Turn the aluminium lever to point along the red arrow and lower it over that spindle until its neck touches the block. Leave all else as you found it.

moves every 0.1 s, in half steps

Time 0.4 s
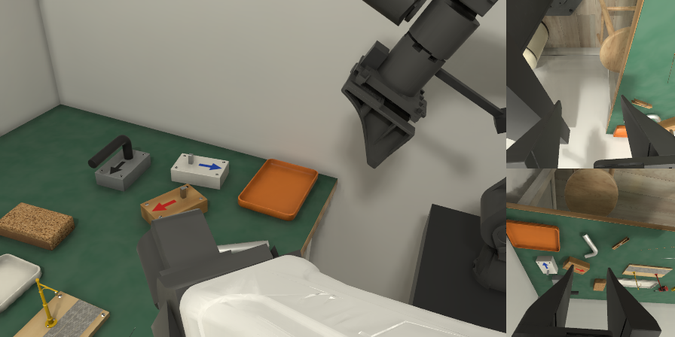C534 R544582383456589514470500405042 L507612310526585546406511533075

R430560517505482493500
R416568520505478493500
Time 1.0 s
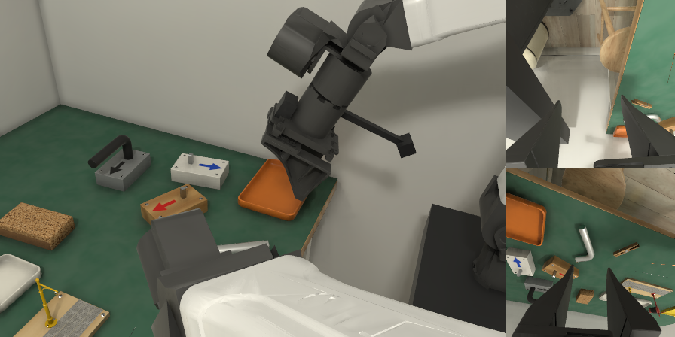C534 R520602389460591509491506401042 L507612310526585546406511533075

R410580521505474493500
R417582518505474493500
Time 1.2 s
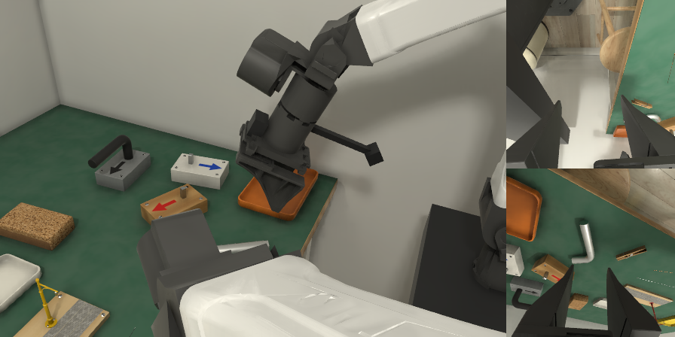C534 R512609391461592507500507400042 L507612310526585546406511533075

R424582518505474493500
R440576512505474493500
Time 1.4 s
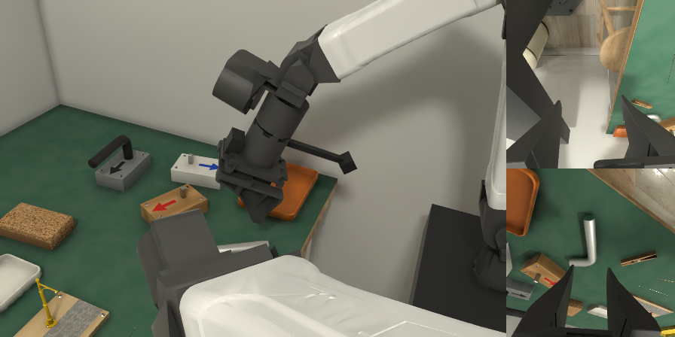C534 R505616393463593505508509401042 L507612310526585546406511533075

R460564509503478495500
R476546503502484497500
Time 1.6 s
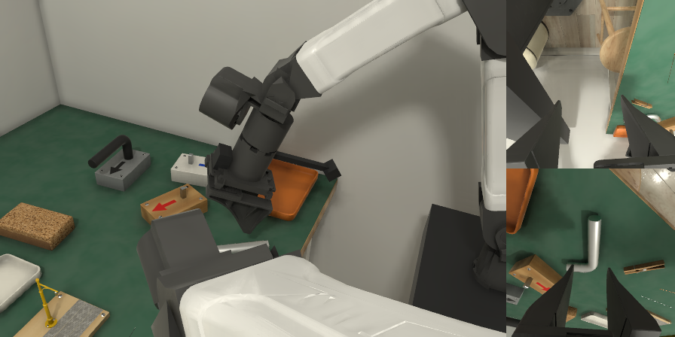C534 R502622394464593504515510402042 L507612310526585546406511533075

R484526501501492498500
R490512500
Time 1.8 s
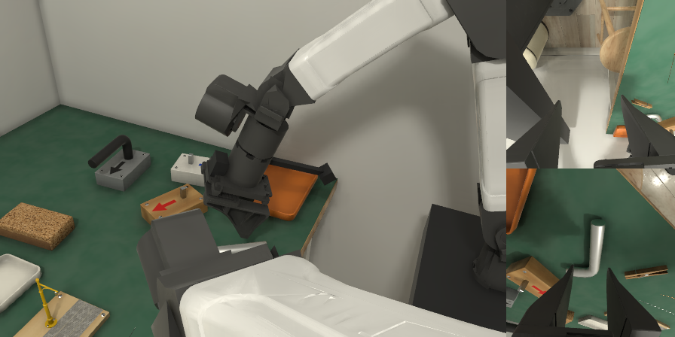C534 R501624394465593504516510402042 L507612310526585546406511533075

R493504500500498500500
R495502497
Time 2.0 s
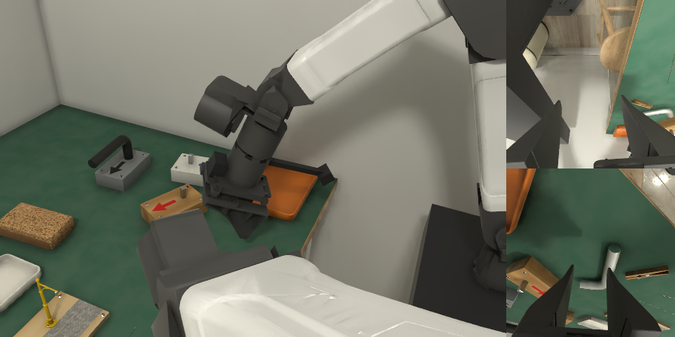C534 R501624394465593504517510402042 L507612310526585546406511533075

hold
R497502498500498500491
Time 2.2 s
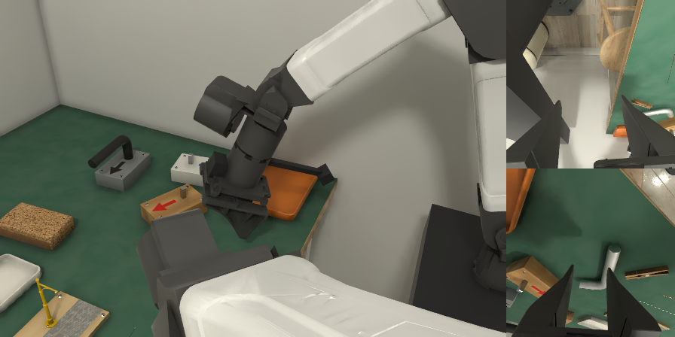C534 R501624394465593504517510402042 L507612310526585546406511533075

R487500491
R474496477502496501500
